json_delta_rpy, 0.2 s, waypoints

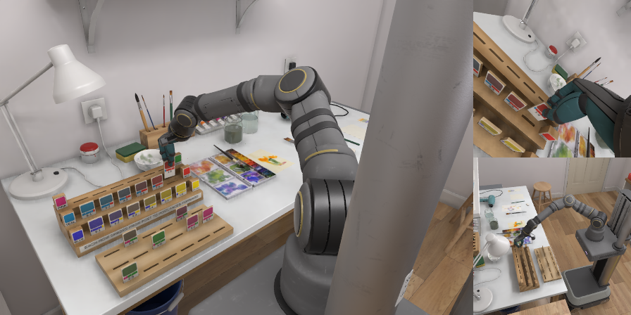R 646 -74 123, 0 0 -100, 100 -1 0, 0, tips 13 32 104, 17 44 105, 3 45 104. Base. Camera -129 366 634, 64 -59 -49, -67 -75 2

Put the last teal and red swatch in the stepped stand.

{"arm": {"position": {"x": -2.0, "y": -0.1, "z": -3.4}, "rotation": {"roll": -1.0, "pitch": 0.0, "yaw": 0.0}, "thumb": {"thumb_x": 1.6, "thumb_y": 9.0, "thumb_z": -3.2}, "index": {"index_x": -0.1, "index_y": -6.8, "index_z": -2.7}, "middle": {"middle_x": 0.2, "middle_y": -2.2, "middle_z": -1.0}}, "base": {"forward": 0.2, "left": 0.0, "turn_left": 0.0}}
